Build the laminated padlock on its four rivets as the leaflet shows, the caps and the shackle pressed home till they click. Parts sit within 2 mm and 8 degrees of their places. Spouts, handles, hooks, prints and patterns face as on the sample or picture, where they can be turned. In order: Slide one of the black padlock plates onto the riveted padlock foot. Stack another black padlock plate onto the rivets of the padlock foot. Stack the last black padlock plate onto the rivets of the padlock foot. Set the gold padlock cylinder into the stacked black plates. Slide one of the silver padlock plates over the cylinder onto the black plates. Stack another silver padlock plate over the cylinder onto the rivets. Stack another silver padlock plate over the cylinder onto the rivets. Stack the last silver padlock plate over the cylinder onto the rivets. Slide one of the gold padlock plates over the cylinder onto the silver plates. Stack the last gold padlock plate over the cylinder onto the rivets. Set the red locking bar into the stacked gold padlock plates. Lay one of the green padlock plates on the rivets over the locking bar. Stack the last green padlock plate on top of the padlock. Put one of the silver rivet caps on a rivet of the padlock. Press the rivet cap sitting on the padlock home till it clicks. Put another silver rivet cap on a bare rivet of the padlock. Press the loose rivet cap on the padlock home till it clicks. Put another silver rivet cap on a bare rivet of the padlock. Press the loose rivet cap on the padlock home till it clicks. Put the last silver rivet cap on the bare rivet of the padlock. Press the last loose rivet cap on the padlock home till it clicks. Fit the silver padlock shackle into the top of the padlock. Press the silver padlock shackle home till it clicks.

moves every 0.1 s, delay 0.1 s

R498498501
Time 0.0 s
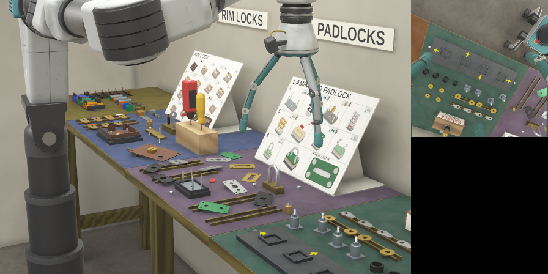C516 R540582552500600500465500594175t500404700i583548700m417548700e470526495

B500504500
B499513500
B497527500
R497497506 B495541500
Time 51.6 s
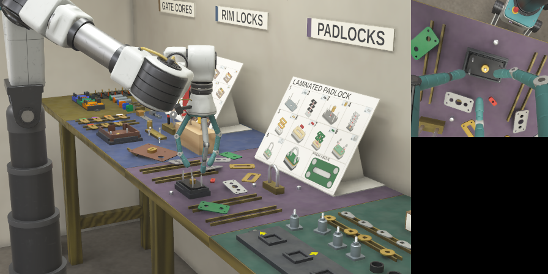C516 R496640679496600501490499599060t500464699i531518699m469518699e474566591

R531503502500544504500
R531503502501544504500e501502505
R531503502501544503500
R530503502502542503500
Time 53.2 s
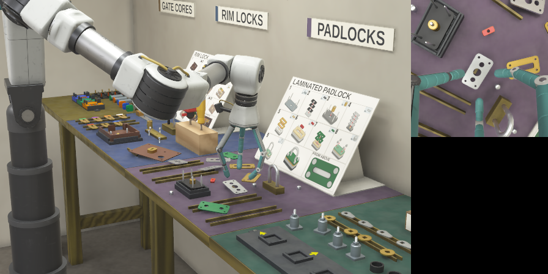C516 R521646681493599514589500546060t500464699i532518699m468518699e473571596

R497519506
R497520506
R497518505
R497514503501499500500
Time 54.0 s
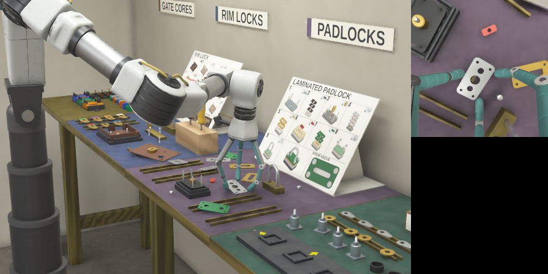C516 R520655683492599515588500547060t500464699i532518699m468518699e472575598

Rt500508501i493496501m507497501
Rt500511500i490494500m510495500
Rt500502499i496498499m503498499
Rt500503498i496497498m504497498
hold
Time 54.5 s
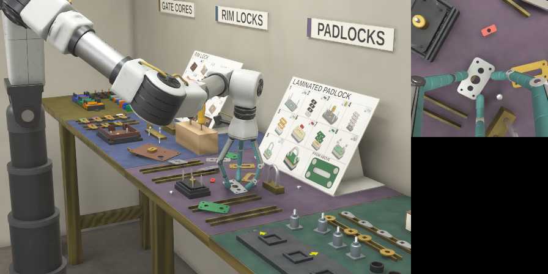C516 R521655683493599515588500547045t500471699i524515699m476515699e472575598

Rt500507500i493495499m507495499
R498500500
hold
hold
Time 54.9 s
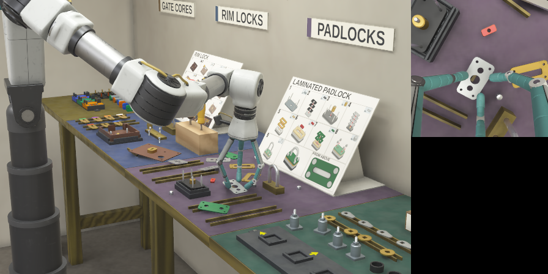C516 R520655683493599515588500547039t500471699i519514698m480515698e472575598

R498502501
hold
R498500501
R498498501
R498494501
R498490500
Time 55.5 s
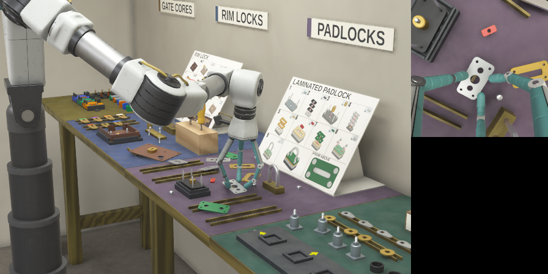C516 R520655683492599515588500547038t500471699i518514698m481514698e472575598

R496484500499500499500
R492481500
R480478500497500498500
R468477499495501497500e498493487
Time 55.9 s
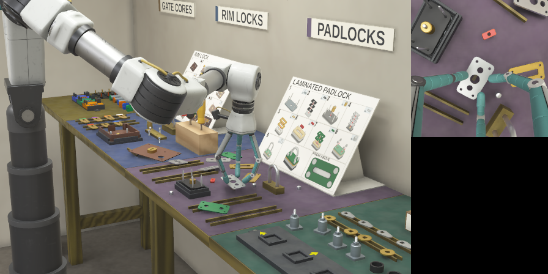C516 R519650683493599514588500547038t500471700i518514698m481514698e472574597

R455475498493501496500e497493486
R449473498492501496500
R450473499492500497500
R454478499493500497500
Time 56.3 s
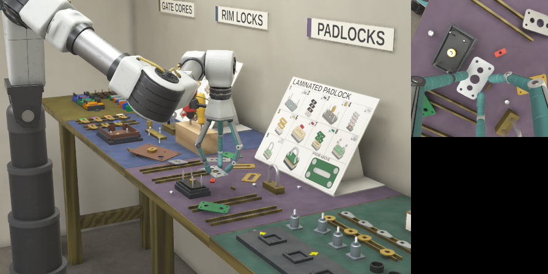C516 R505642682498600506589499546038t500471700i518514698m481514698e471572593

R466490499495500498500
R477501499497500499500
R488506500498500500500
hold
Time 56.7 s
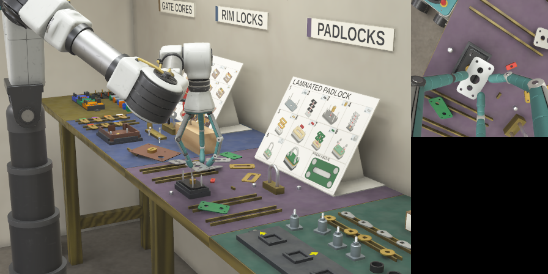C516 R494639681501600500589499546038t500471700i518514698m481514698e470573592

hold
hold
hold
R497499498500500502500
R494499497499501503500
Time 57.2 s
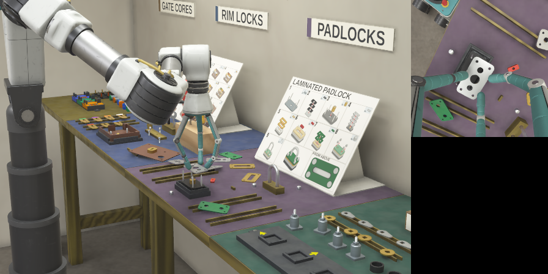C516 R493640681500600500589500546038t500471700i518514698m481514698e470573593

R493500496499501504500
R493501497499501503500
R496503498
R497505499
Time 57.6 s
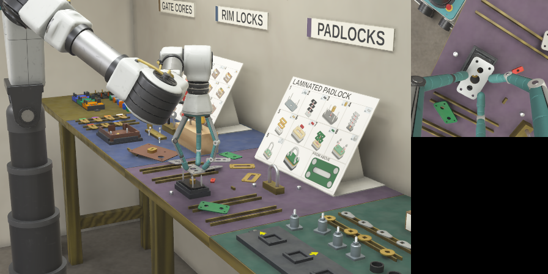C516 R491640679496600499589504545038t500471700i518514698m481514698e470573592

R498506500
R498507501
R499508501
R499509501
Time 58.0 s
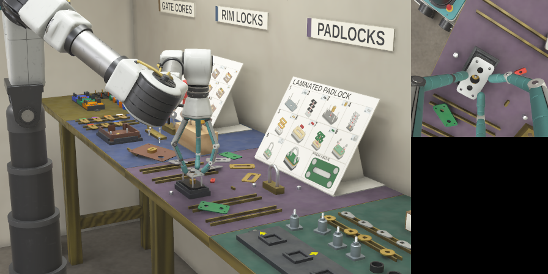C516 R491643679496600499589504545038t500471700i518514698m481514698e469574592

R499511501
R499513501
R499513501
R499510500
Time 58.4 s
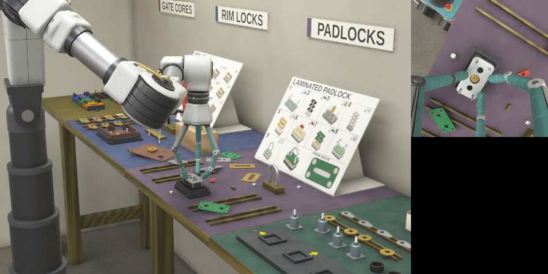C516 R491648679496600499589504545038t500470700i518514698m481514698e468576592

R499506500
hold
hold
hold
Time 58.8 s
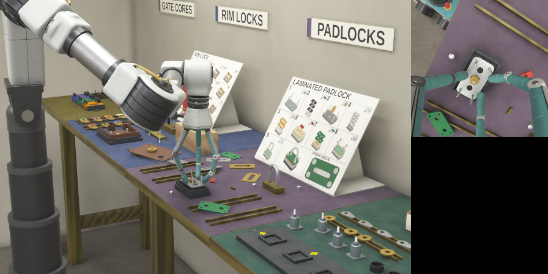C516 R491650679496600499589504545038t500471700i518514698m481514698e468576592

hold
Rt500504499i502498500m498498500
Rt500497500i509502501m492502501
Rt500493500i513504501m487504501
Rt500492500i511505501m489505501
Rm494503501
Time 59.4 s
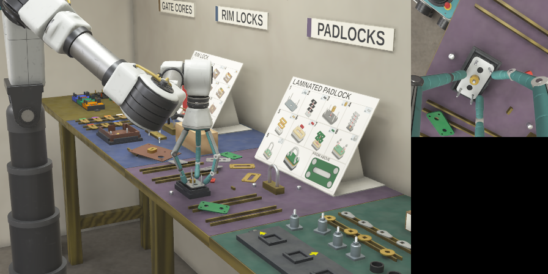C516 R491650679496600499589504545055t500465700i528517699m471517699e468576592

Rt500499500i502501500
hold
R498497501
R498488501
R498478504
R496473516499500499500
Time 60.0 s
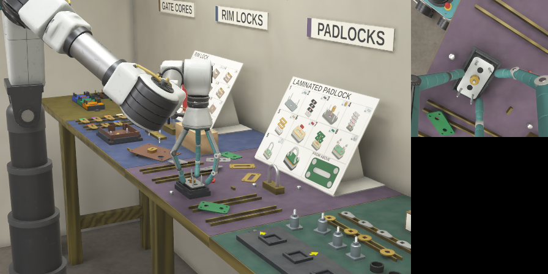C516 R491649679496600499589504545062t500463699i532519699m467519700e468576592

R492475531498501499500
R488484548497501498500e517508546
R485493560497501497500e518509558
R483499566496501496500e521502564
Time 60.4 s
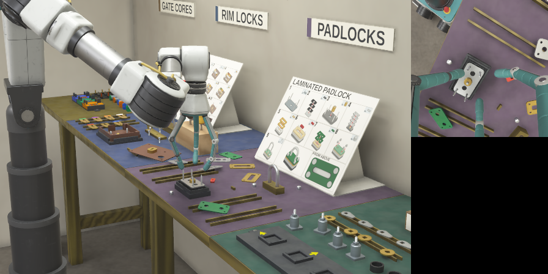C516 R489641687497600497590504544062t500463699i532519699m467519700e472576601

R483501568496501496500e519497567
R483501568497501496500e519489568
R484502567497501496500e512490569
R484502567497501496500e506492570
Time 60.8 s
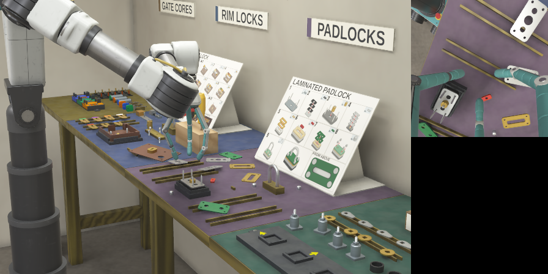C516 R484641713502600492590502543062t500463699i532519699m467519700e480575631

R483502566497501497500e504487570
R484502562497501497500e500486566
R486502555498500497500e495488558
R489506542499500497500
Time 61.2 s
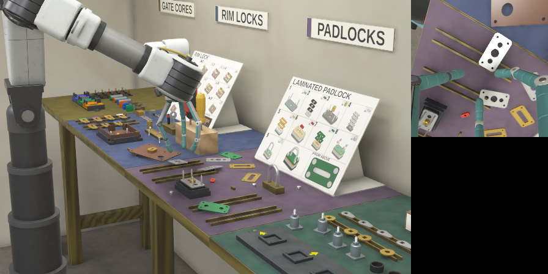C516 R479642735506599487591500542062t500463699i532519699m467519700e480571655

R492509529
R495508515500500499500
hold
hold
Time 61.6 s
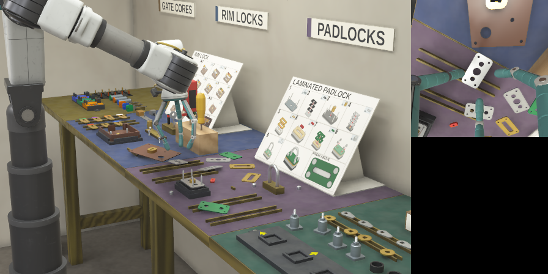C516 R477645745508599486591499542062t500463699i532519699m467519700e478572663

hold
hold
hold
R499506500
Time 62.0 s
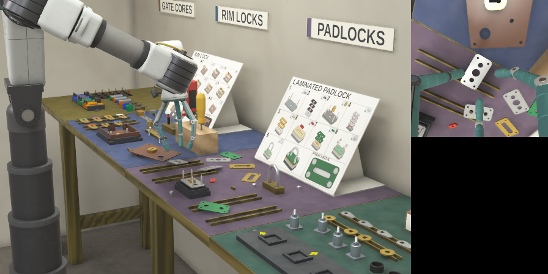C516 R477645745508599487591499542062t500463699i532519699m467519700e478572663

R500513499
R500520497
R501522497
R500520498
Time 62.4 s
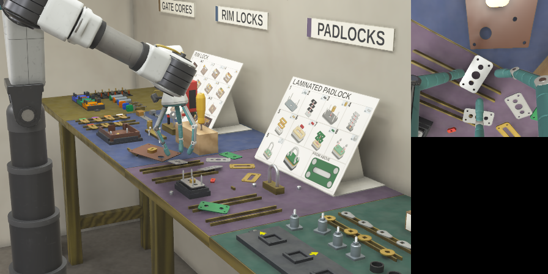C516 R477650744507599486591499542062t500463699i532519699m467519700e477573662

R500515499
R499509500
hold
hold
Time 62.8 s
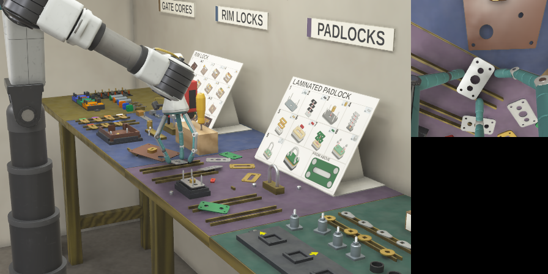C516 R478655744507599487591499542062t500463699i532519699m467519700e476576662

Rt500503500i498499500m503498500
R499499500t500508500i493496500m508496500
Rt500502500i499499500m501499500
Rt500504499i495497499m505497498
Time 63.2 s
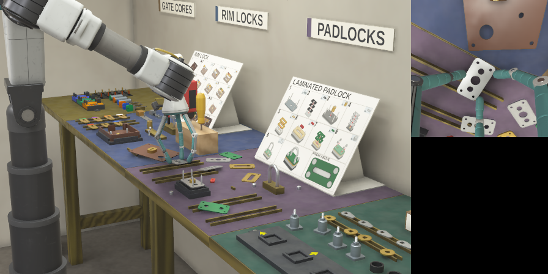C516 R477655744508599487591499542053t500467700i528517699m472517700e475576662

Rt500506498i494495498m506495497
Rt500508498i492494498m508494498
hold
Rt500504500
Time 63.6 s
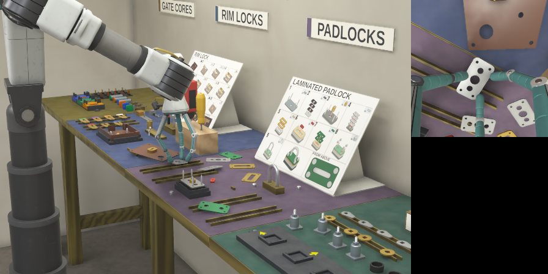C516 R478655744507599487591499542042t500471698i522515698m478514698e476576662

hold
Ri498497500
hold
R499502500
hold
R499500500
R499498500
R499494500
R499491499
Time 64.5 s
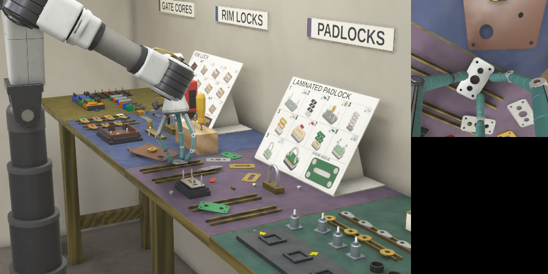C516 R478655743507599487591499542041t500471699i521515698m479514698e476576662

R499485497
R501483491501500500500
R505482478501500501500e512493474
R508485464502500502500e515493458
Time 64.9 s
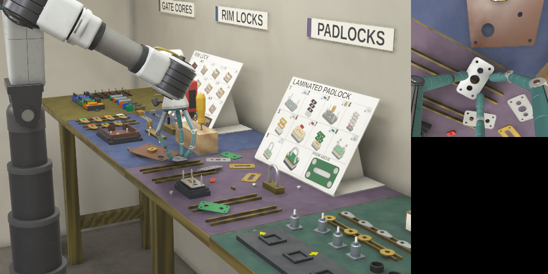C516 R478650742508599487591499542041t500471699i521514698m479514698e478574658

R511486451503499502500
R513487443503499502500
R514486440503499502500
R514486440503499502500
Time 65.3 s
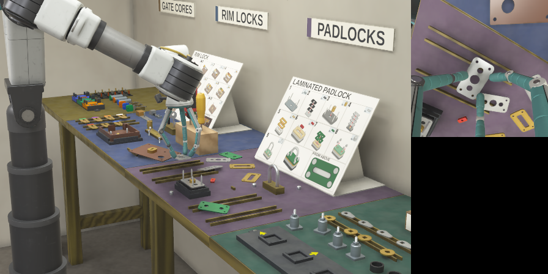C516 R481646728506599491590499543041t500471699i521514698m479514698e482573643

R514486440503499502500
R514485440503499502500e498484430
R514485440503499502500e495480431
R514485441503499502500e491478433
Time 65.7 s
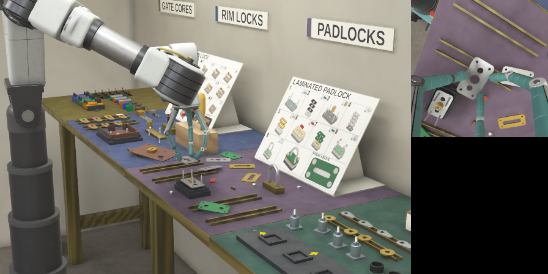C516 R487642707504600495590499544041t500471699i521514698m479514698e482569619

R513486445503499502500e488479439
R511489451503499501500
R508498464502500501500
R505507478
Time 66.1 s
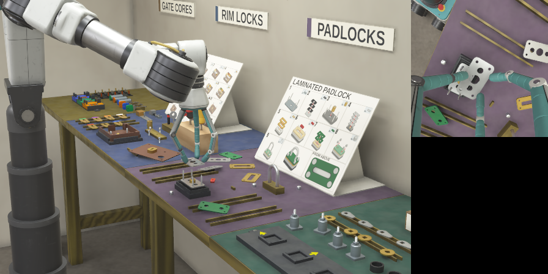C516 R492637685502600500589498545041t500471699i521514698m479514698e477561594

R501509490
hold
hold
hold
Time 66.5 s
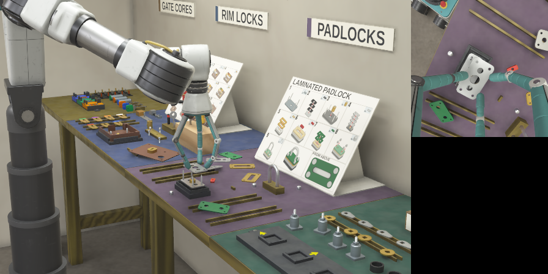C516 R493640681501600500589499545041t500471699i521514698m479514698e476562591

R496499498499499501500
R494499496
R494500495499499502500
R494501496
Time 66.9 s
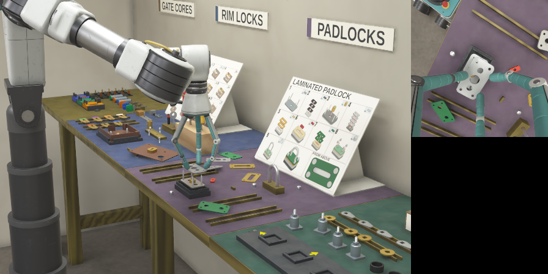C516 R492640680500600500589501546041t500471699i521514698m479514698e475561591

R496503498
R497504499
R498505500
R499506500
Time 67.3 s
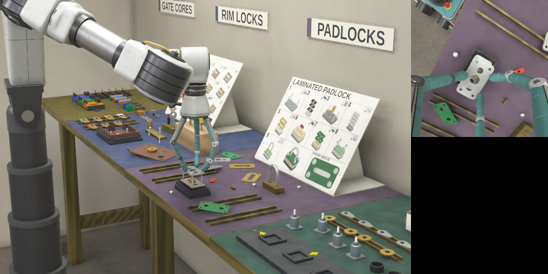C516 R491641679499600499589501546041t500471699i521514698m479514698e475562590

R499507501
R499508501
R499510501
R499512500
